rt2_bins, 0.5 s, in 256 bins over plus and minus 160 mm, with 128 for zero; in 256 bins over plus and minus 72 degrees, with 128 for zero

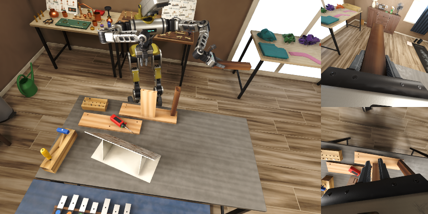R 466 -125 1118, 0 0 -100, 0 100 0, 21. L 584 427 1133, 26 90 -34, 96 -28 0, 52. Base. Camera 1465 -349 1921, -58 23 -78, 27 96 8

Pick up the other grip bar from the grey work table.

0 128 129 128 128 128 128 206 127 130 129 128 128 128 159 109 129 123
